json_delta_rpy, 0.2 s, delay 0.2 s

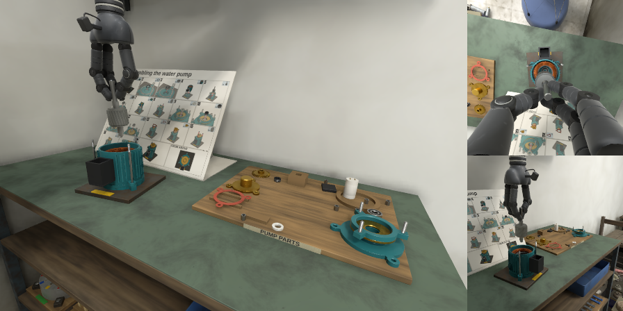R 685 -65 263, -2 0 -100, 15 99 0, 0, tips 0 -10 176, 15 14 179, -15 2 174. Base. Camera 141 -498 303, 93 20 -30, 22 -97 4

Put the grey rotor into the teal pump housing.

{"arm": {"position": {"x": 0.4, "y": -0.4, "z": -31.9}, "rotation": {"roll": 0.0, "pitch": 0.2, "yaw": 0.0}}}
